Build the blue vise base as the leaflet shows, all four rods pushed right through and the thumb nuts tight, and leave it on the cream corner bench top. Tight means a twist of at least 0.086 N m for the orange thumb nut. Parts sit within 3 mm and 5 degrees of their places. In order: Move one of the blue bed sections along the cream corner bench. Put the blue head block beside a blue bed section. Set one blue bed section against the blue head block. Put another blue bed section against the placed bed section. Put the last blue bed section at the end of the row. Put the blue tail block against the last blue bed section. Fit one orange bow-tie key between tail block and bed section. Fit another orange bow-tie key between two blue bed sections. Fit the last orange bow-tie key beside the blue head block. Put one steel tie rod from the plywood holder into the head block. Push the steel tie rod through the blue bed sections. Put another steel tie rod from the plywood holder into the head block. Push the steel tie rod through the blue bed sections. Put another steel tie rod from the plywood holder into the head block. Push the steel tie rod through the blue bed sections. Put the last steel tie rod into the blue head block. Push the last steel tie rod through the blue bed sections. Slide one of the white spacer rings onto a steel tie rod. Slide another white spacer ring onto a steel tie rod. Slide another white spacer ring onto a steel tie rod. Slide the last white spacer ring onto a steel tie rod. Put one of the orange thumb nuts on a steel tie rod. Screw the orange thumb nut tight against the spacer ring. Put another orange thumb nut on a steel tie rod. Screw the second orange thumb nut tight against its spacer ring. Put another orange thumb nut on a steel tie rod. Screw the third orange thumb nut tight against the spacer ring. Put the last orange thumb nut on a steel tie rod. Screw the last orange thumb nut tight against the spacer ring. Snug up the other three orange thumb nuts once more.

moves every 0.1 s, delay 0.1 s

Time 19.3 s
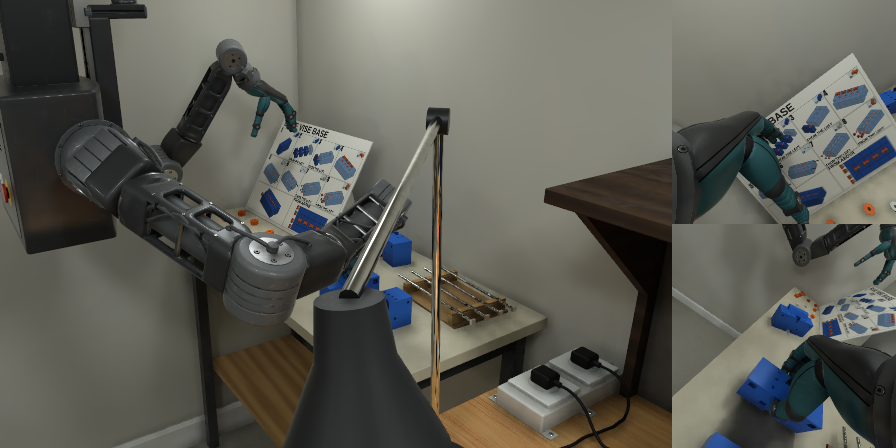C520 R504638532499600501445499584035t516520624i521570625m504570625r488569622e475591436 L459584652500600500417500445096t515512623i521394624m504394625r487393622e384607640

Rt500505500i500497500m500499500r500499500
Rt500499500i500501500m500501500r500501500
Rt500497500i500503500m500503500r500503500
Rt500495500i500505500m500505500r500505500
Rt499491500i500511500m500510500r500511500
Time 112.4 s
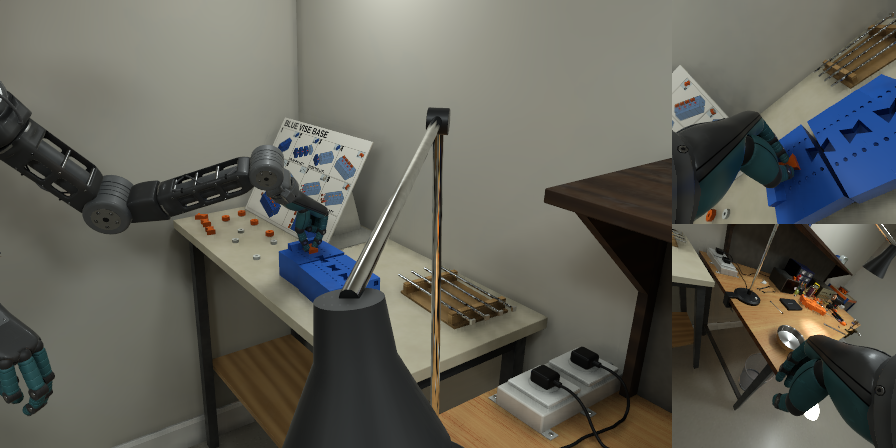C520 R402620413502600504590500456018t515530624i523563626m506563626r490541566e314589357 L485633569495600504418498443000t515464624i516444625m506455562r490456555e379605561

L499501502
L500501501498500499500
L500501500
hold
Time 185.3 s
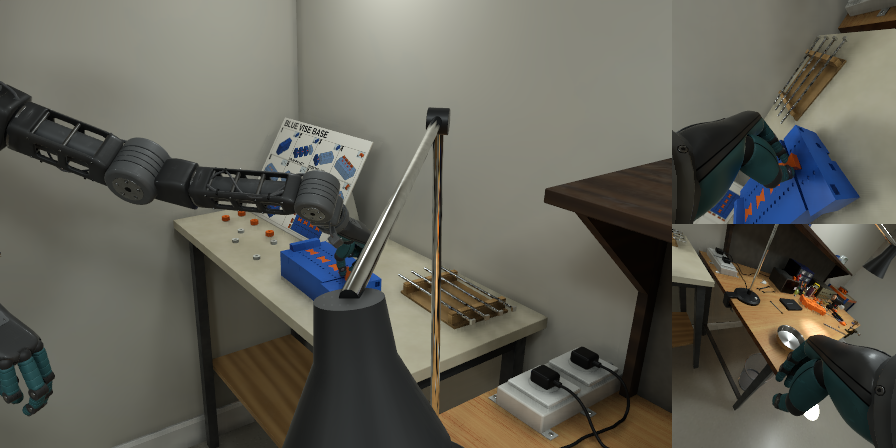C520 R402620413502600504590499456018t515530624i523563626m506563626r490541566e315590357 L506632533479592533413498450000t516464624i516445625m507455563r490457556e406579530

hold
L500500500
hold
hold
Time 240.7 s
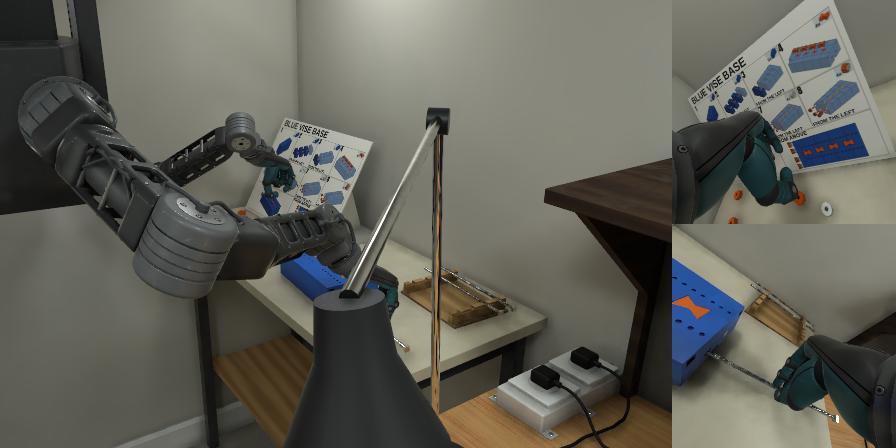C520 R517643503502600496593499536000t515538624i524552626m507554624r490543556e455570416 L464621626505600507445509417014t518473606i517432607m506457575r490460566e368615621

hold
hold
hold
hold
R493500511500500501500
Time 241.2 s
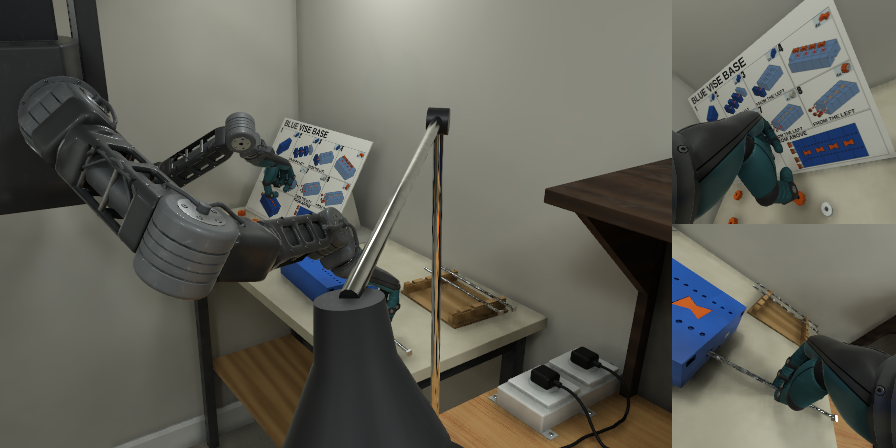C520 R517644504501600498593500538000t515538624i524552626m507554624r490543556e455570416 L464621626505600507445509417014t518473606i517432607m506457575r490460566e368615621

R487500523
R485500529
R485500529
R485500528e508512516
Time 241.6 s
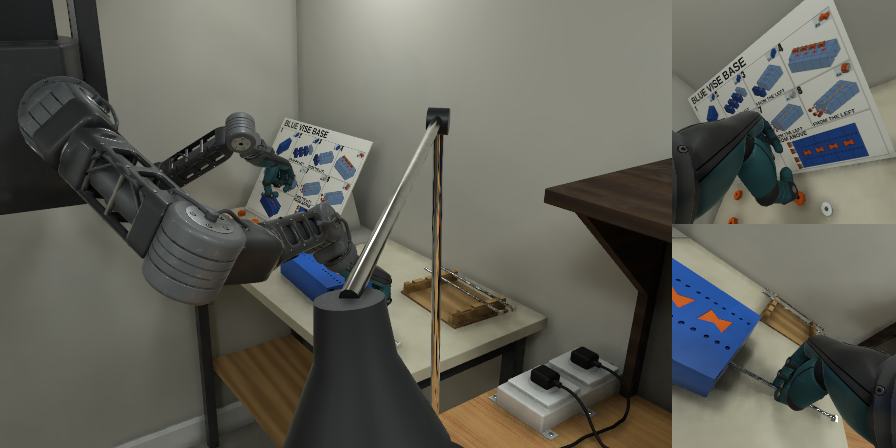C520 R513644512500600498593500538000t515538624i524552626m507554624r490543556e457574419 L464621626505600507445509417014t518473606i517432607m506457575r490460566e368615621

R486500526501500501500t503513496i498492497m499495498e508510516
R491500516t501505499i499497499m500498499
R497501506500500500500t500499500i500501500m500501500
R500500500t500497500i500504500m500503500
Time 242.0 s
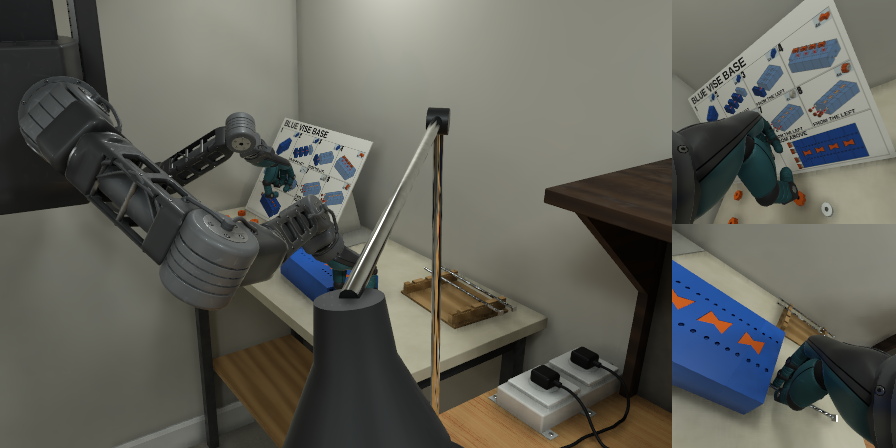C520 R507644522499600499593501538002t515537624i524552626m507554624r490543556e460579425 L464621626505600507445509417014t518473606i517432607m506457575r490460566e368615621

Rt500496500i501507501m500505500
Rt500492500i500512500m500509501r500498504
Rt500495500i500509499m500506501r500497506
R500500500i499504499r500498507
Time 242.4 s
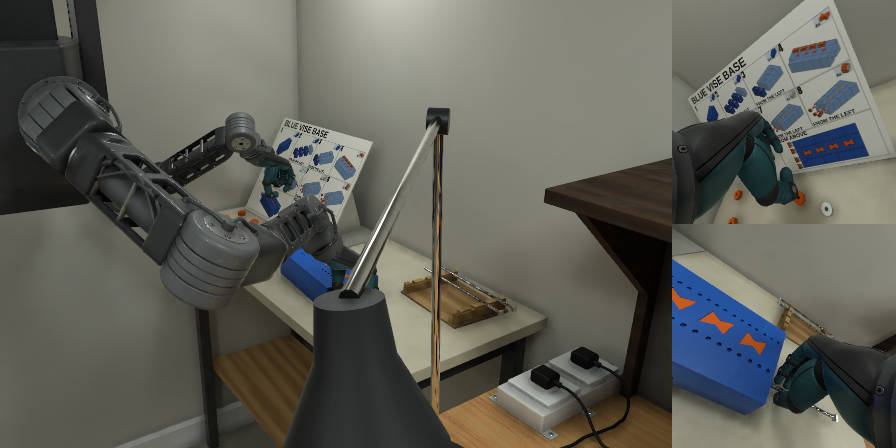C520 R507644522500600499592501538014t515532624i524560626m507560624r490542557e460579425 L464621626505600507445509417014t518473606i517432607m506457575r490460566e368615621

Rr500500506
Rm499501500r500500504
R501500498501500500500
R507501486504499502500
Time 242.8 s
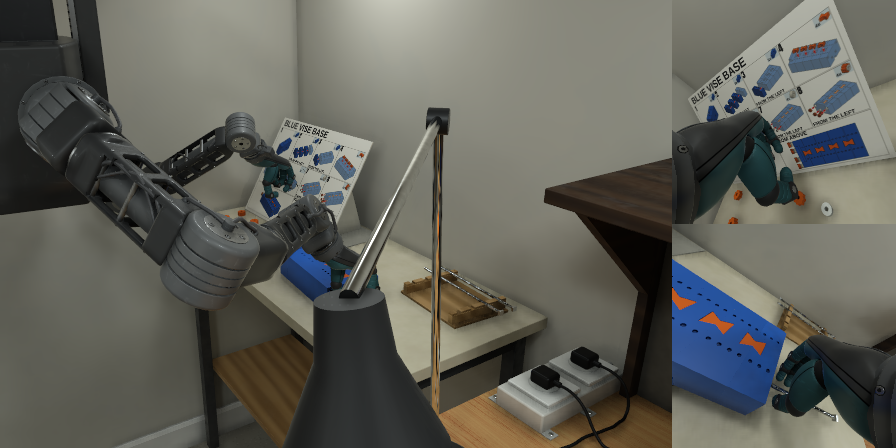C520 R507644522500600499592501538020t515529624i523564625m507564625r490540565e460579425 L464621626505600507445509417014t518473606i517432607m506457575r490460566e368615621

R514501472508498504500
R522501458512496506500
R525500452514495507500
R524500455514496507500
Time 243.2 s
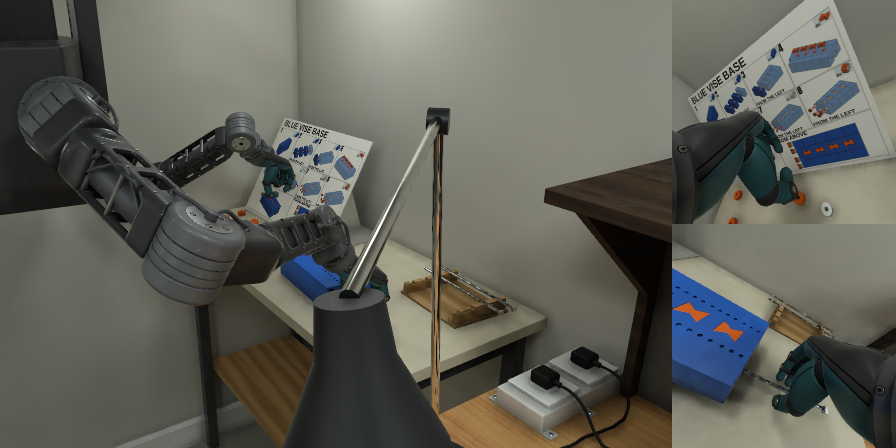C520 R512645512494599509591502541020t515529624i523564625m506564625r490540566e456572417 L464621626505600507445509417014t518473606i517432607m506457575r490460566e368615621

R521500462512497506500
R518500466511497505500
R514501468510497504500
R508501472509498504500
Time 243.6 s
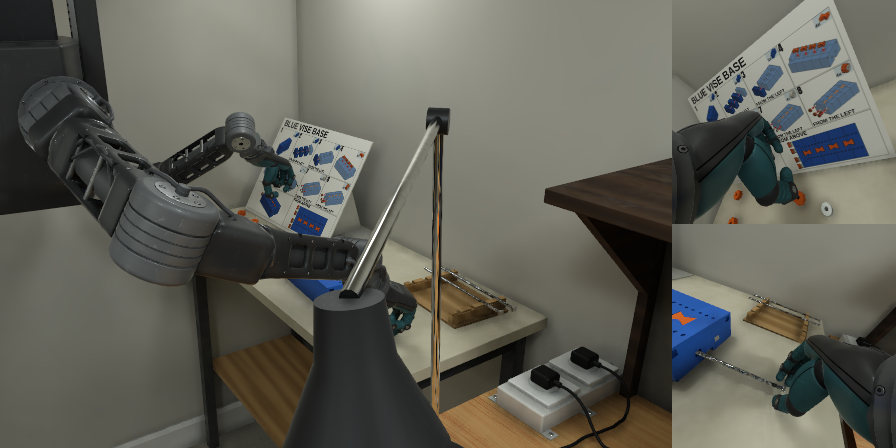C520 R521645496484595526589502546020t515529624i523564625m506564625r490540566e451563409 L464621626505600507445509417014t518473606i517432607m506457575r490460566e368615621

R497501487506499502500
R487502502
R483502516
R483501525
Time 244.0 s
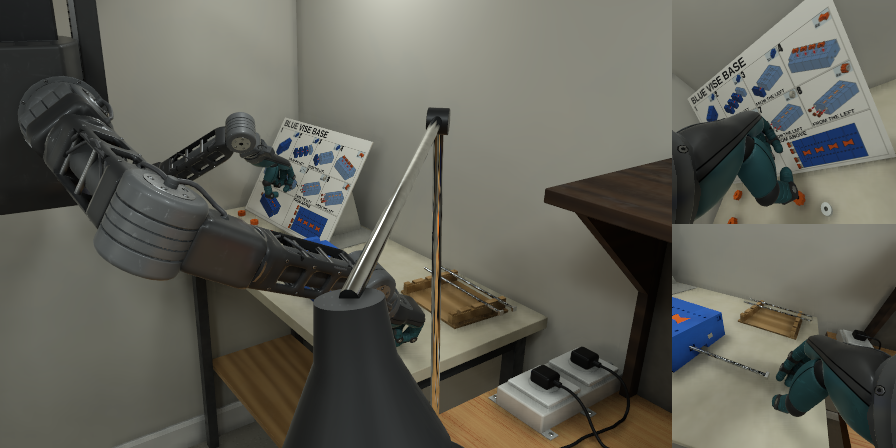C520 R521645489481592534588500548020t515529624i523564625m506564625r490540566e449560407 L464621626505600507445509417014t518473606i517432607m506457575r490460566e368615621

R482499533
R480499537
R480500537
R480500537e508512510
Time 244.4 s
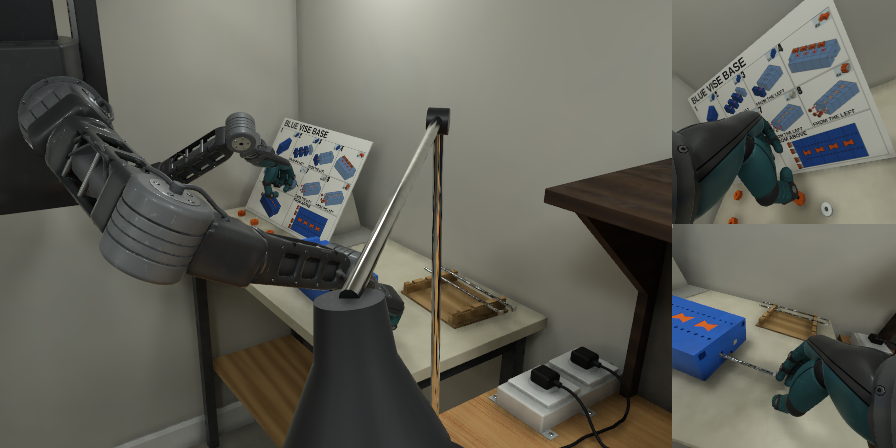C520 R513645502481592534588500548020t515529624i523564625m506564625r490540566e450563409 L464621626505600507445509417014t518473606i517432607m506457575r490460566e368615621

R481499535
R483499532
R487500523
R491500514
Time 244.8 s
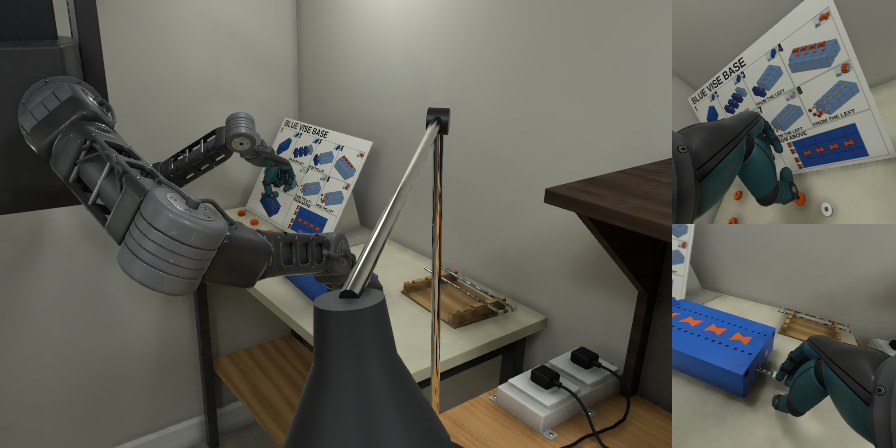C520 R505645517481592534588500548020t515529624i523564625m506564625r490540566e453568413 L464621626505600507445509417014t518473606i517432607m506457575r490460566e368615621

R496500506
hold
hold
hold
hold
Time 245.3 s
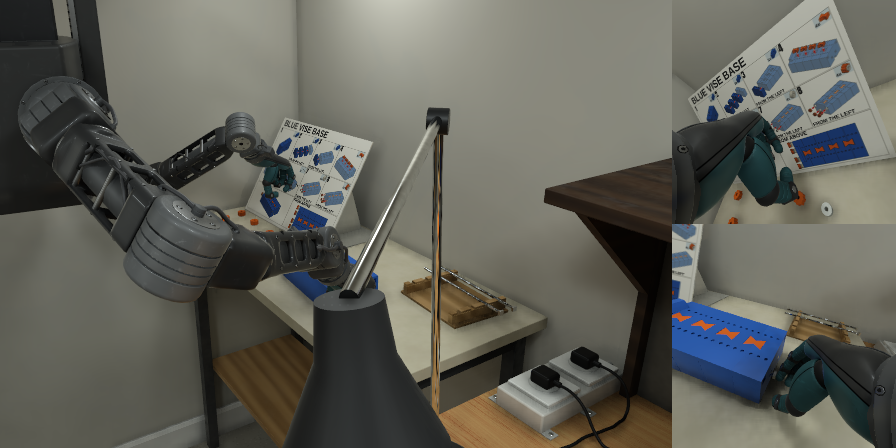C520 R503645521481592534588500548020t515529624i523564625m506564625r490540566e453570414 L464621626505600507445509417014t518473606i517432607m506457575r490460566e368615621

R502499503
R503498505
R501498506
R499499504
R498501503
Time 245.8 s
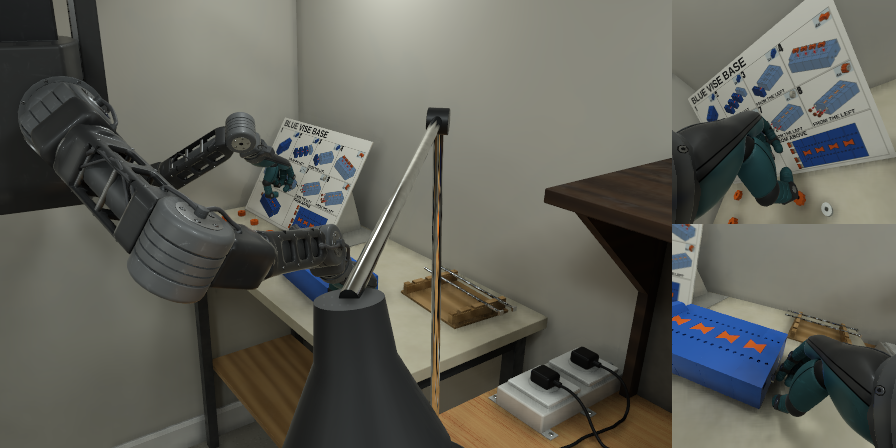C520 R503644522481592534588500548020t515529624i523564625m506564625r490540566e454571415 L464621626505600507445509417014t518473606i517432607m506457575r490460566e368615621

R498503502
R498504502i501501500
R499504502
R498505502i501501500
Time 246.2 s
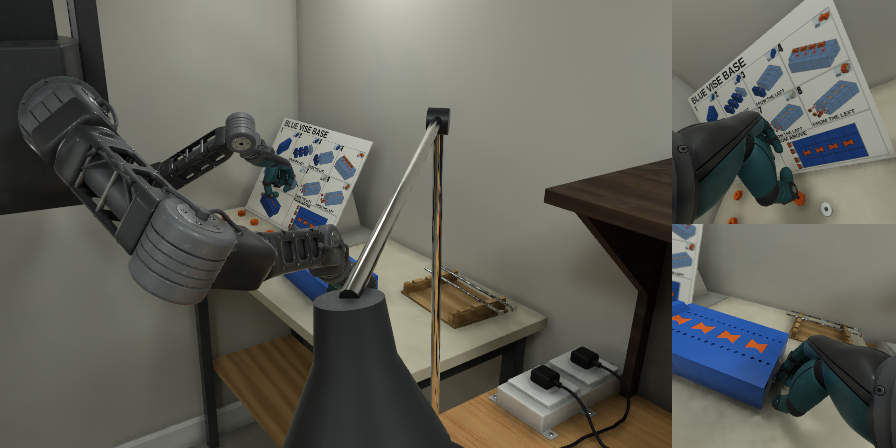C520 R503645523481592534588500548020t515529624i523564625m506564625r490540566e454572415 L464621626505600507445509417014t518473606i517432607m506457575r490460566e368615621

R498504502
R499500499
R498496497
R497496499
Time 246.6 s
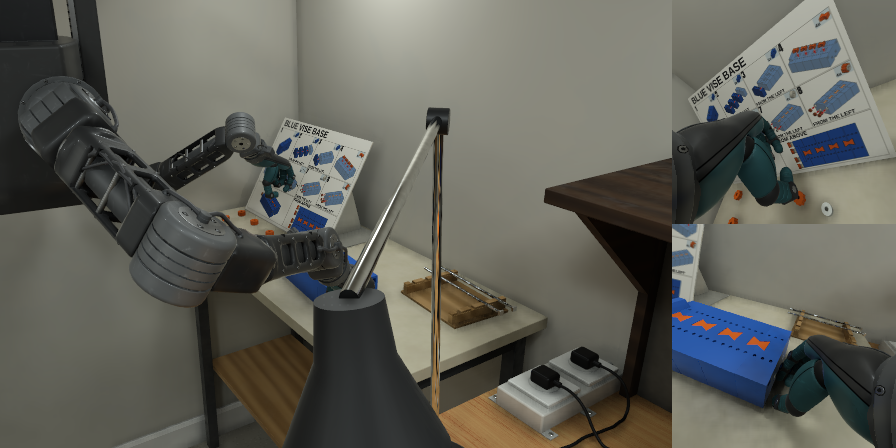C520 R502646523481592534588500548021t515529624i524564625m506564625r490540566e454573416 L464621626505600507445509417014t518473606i517432607m506457575r490460566e368615621

R497499502
hold
hold
hold
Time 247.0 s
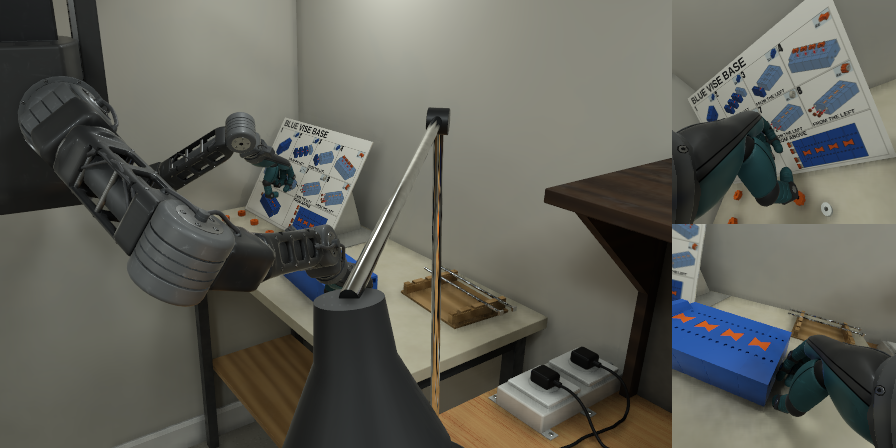C520 R502645523481592534588500548020t515529624i524564625m506564625r490540566e454572415 L464621626505600507445509417014t518473606i517432607m506457575r490460566e368615621

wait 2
R507493494499500500500t500501500i500500501
R516485490498500499500i500501500
R532473496495500497500t500506499i499498500m500498500r500500499
R545467509492499496500t500501500i500499500m500499501r500500501
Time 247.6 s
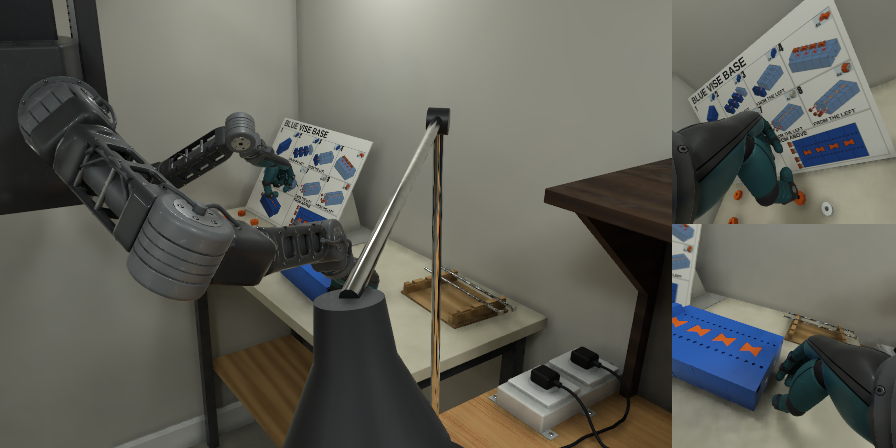C520 R506641521482593532588500548020t515530624i524564625m506564625r490540566e454570415 L464621626505600507445509417014t518473606i517432607m506457575r490460566e368615621

R557474519491499495500r500500501
R565489523490500494500e531513546
R568498523489500494500e532511554
R568499523489500494500t500499500e530507559
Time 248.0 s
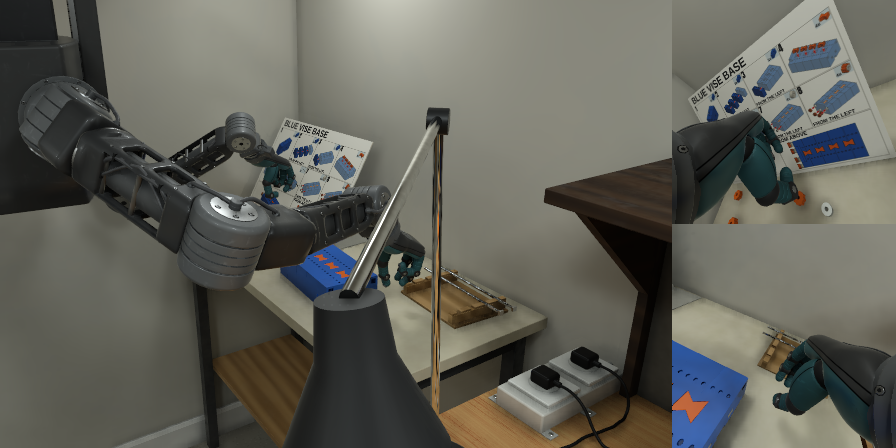C520 R535633529490598517587501549018t515531624i524563626m506563626r490540566e468574434 L464621626505600507445509417014t518473606i517432607m506457575r490460566e368615621

R566500522490500494500e525504562
R563501521490500494500e521499565
R548510516492500494500e514499556
R531519510495500495500
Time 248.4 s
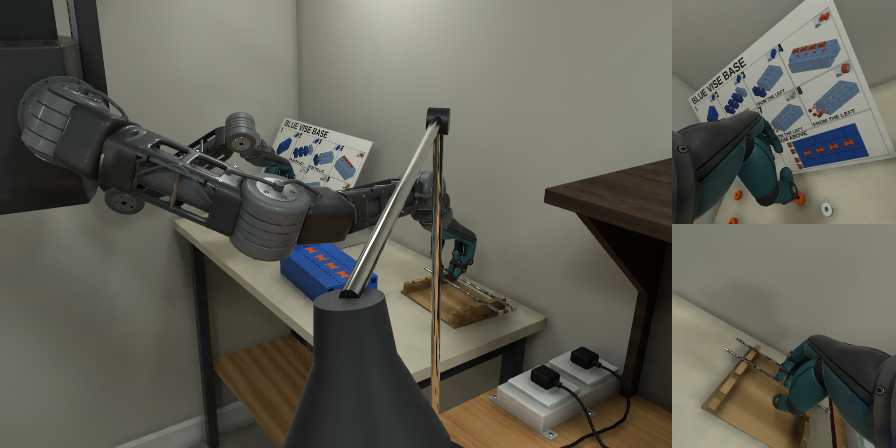C520 R559633537496600505587501550018t515530624i524564626m506563626r490540566e476575454 L464621626505600507445509417014t518473606i517432607m506457575r490460566e368615621

R515518503497500497500
hold
hold
hold
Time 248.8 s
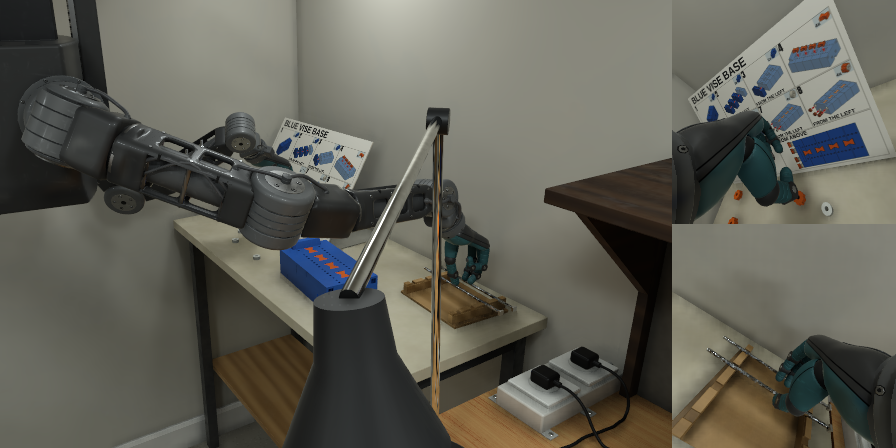C520 R565638538499600501587500550018t515530624i524563626m506563626r490540566e477575466 L464621626505600507445509417014t518473606i517432607m506457575r490460566e367615621

hold
R500501500
hold
hold
R500505500500501500500t500502500i500498500m500498500
